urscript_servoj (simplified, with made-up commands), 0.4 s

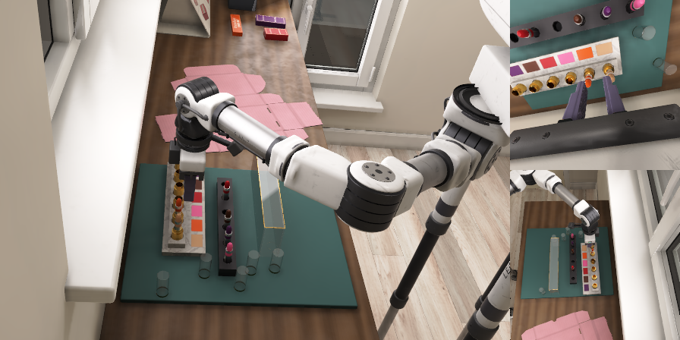R joints -46 100 91 95 81 88 131, 779 -15 947, 1 1 -100, -1 100 1, 26. Torso joints 635. Base. Camera 803 848 1723, -14 -76 -63, -99 7 13
servoj([-0.8012, 1.7411, 1.5882, 1.6531, 1.4143, 1.5371, 2.2807])
rq_move(195)
set_torso([0.635])
set_base([0.000, 0.000, 0.0000])

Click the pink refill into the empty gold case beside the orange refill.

servoj([-1.0626, 1.7400, 1.5684, 1.9049, 1.4218, 1.5157, 2.2986])
set_base([0.000, 0.000, 0.0001])
